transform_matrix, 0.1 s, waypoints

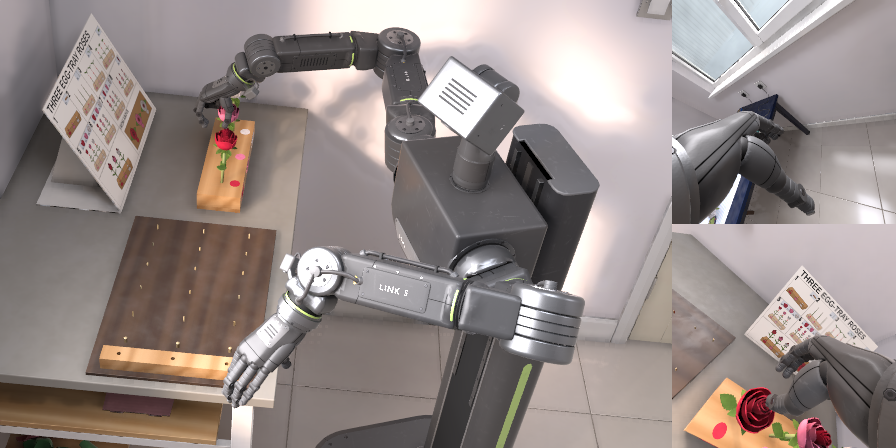R 379 -559 212, 0 0 -100, 93 -38 0, 30, tips 12 17 105, 20 59 105, 6 59 106, -8 34 56, -18 32 50. L 482 275 352, 0 0 -100, -94 -34 0, 81, tips 13 10 103, 18 -89 104, 3 -90 105, -11 -90 102, -24 -88 86. Base. Camera 726 1116 1402, -28 -71 -65, -95 29 10
right matrix: 0.378 0.926 -0.003 0.379 0.926 -0.378 0.005 -0.559 0.003 -0.005 -1.000 0.212; gripper: 0.030; thumb: 0.012 0.017 0.105; index: 0.020 0.059 0.105; middle: 0.006 0.059 0.106; ring: -0.008 0.034 0.056; little: -0.018 0.032 0.050
left matrix: 0.338 -0.941 -0.001 0.482 -0.941 -0.338 -0.003 0.275 0.002 0.002 -1.000 0.352; gripper: 0.081; thumb: 0.013 0.010 0.103; index: 0.018 -0.089 0.104; middle: 0.003 -0.090 0.105; ring: -0.011 -0.090 0.102; little: -0.024 -0.088 0.086
base: 0.000 0.000 0.000

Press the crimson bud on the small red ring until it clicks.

right matrix: 0.372 0.928 0.004 0.379 0.928 -0.372 0.000 -0.560 0.001 0.004 -1.000 0.207; gripper: 0.034; thumb: 0.011 0.012 0.105; index: 0.020 0.060 0.105
left matrix: 0.336 -0.942 -0.003 0.483 -0.942 -0.336 -0.002 0.274 0.001 0.003 -1.000 0.352
